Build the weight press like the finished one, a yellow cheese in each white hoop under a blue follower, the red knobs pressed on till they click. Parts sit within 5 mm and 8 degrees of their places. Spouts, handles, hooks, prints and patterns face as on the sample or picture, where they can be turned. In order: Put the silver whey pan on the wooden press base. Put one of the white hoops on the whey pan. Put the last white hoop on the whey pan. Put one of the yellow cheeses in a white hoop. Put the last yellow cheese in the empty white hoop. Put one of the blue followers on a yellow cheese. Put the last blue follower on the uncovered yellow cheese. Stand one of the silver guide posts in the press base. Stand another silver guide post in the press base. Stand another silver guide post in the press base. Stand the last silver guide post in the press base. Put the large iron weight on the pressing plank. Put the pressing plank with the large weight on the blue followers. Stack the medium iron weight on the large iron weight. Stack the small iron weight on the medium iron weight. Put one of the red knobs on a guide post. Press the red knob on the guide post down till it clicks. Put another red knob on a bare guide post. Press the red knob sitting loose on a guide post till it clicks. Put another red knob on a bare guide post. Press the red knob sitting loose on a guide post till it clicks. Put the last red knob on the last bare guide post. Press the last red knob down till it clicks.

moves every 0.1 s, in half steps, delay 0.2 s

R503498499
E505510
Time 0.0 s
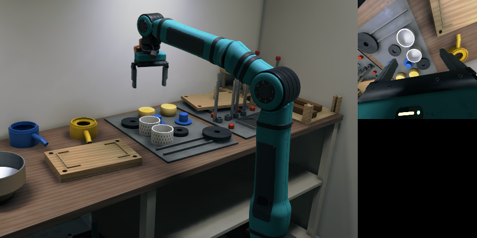C521 R478626660500600500408500460110

E517534
E531560
E539576
E536569
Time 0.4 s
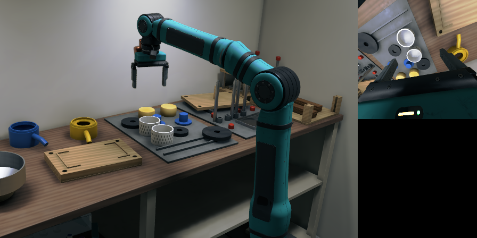C521 R478626660500600500408500460110

hold
hold
hold
hold
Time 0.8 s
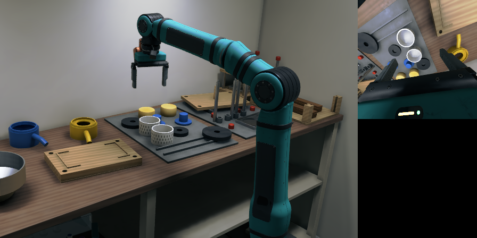C521 R478626660500600500408500460110

hold
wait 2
B501498500
B504488500
B508474500
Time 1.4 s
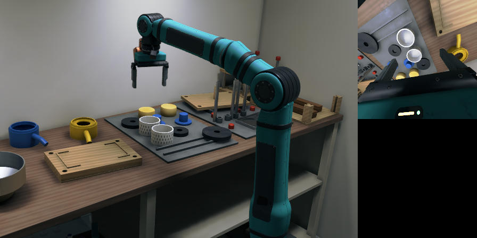C521 R478626660500600500408500460110

B512461500
B514455499
B513457499
B510467500
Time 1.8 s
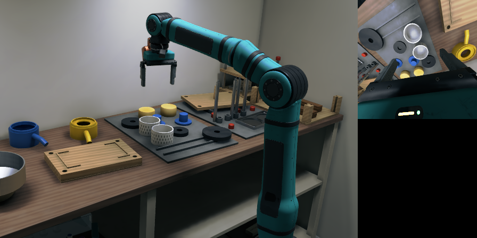C521 R490626670500600500408500461110

B505483500
hold
hold
hold
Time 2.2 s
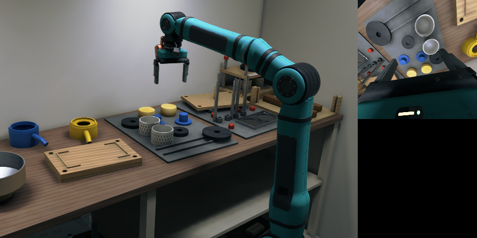C521 R498625676500600500408500461110

hold
hold
hold
R532496501500508500500
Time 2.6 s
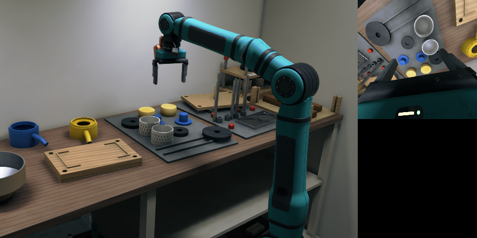C521 R497626676500600500408500461110

R566494504500518500500
R603498508500528500500
R627504511500534500488
R638514516500538500500
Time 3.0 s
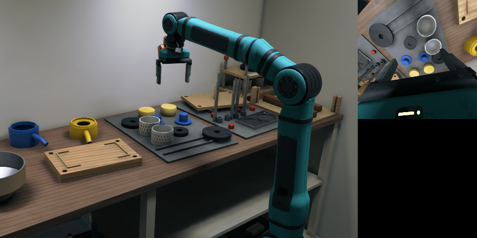C521 R505625677500600500405500468110

R644522521500540500486
R642528525500540500500
R641532529502540498488
R641536533502538498500
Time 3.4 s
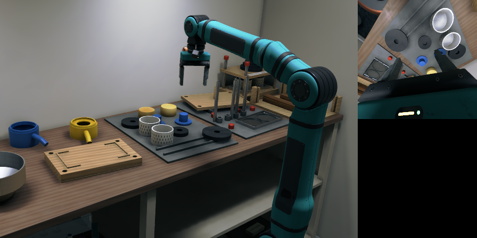C521 R527628680499600499401499488085

R640538537502538498487
R638540542500538498500
R636540545500540498487
R633542550500540498500
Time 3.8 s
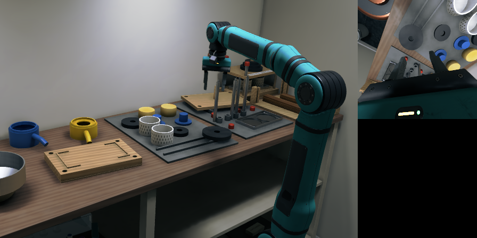C521 R548635686499600500400499509060

R631542553502540498487
R629544559502538498500
R626546562501538498488
R622550566502538499500
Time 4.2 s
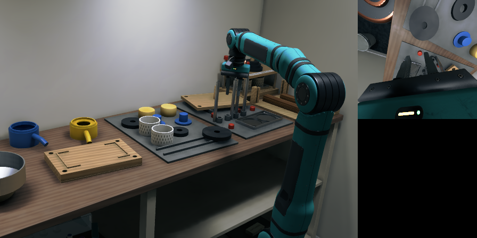C521 R569641694499600500405500531034

R620554568502538499500
R617558571502538499500
R613562573499536498500
R610566575499536498500
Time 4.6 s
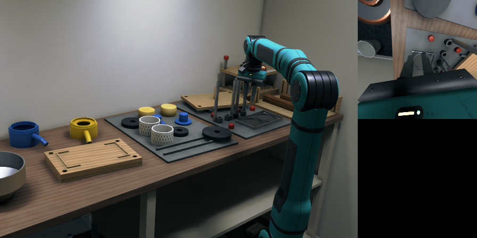C521 R588650705499600500413499550022

R606568577501536497497
R598570575500534497500
R585568568502530499500
R564560553502522499500
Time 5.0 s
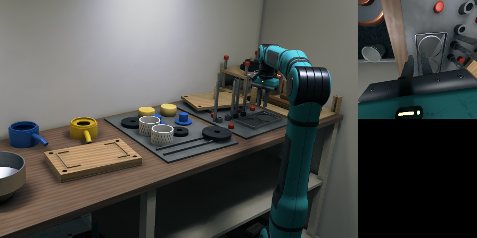C521 R604660717499600500425500566019

R543550537501516499500
R523536520
R512526508
R503514503
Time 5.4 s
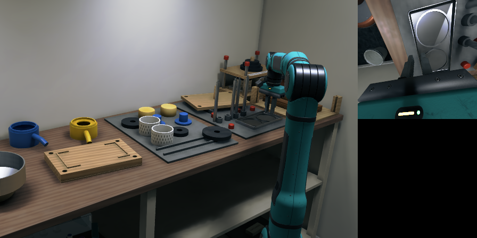C521 R613669724500600500432500573019

hold
hold
hold
R498498496
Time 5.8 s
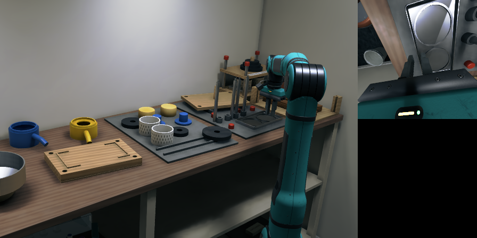C521 R613672725500600500433500574019

hold
hold
hold
R498496496
hold
R498494496
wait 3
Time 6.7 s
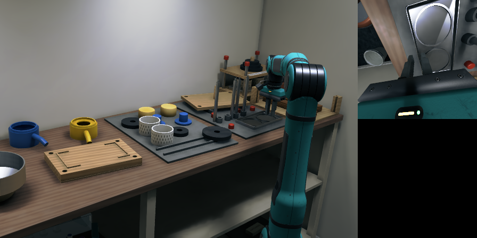C521 R613671724500600500432500574019

R501524499
R503550497
R504562498
R501556499
R500536497
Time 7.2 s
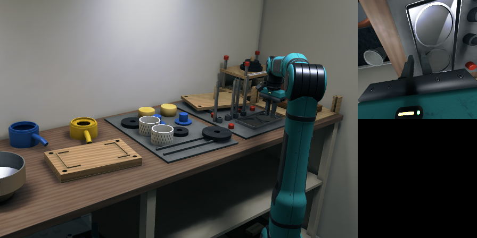C521 R614676724500600500433500574019

hold
hold
R499500499500500500481
hold
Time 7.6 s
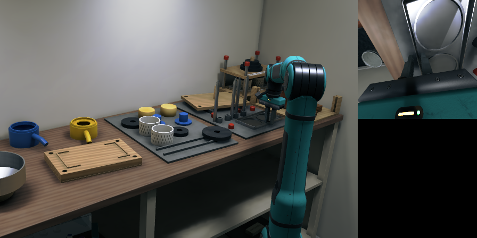C521 R614682724500600500433500574019

hold
hold
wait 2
R497470489
R492444473
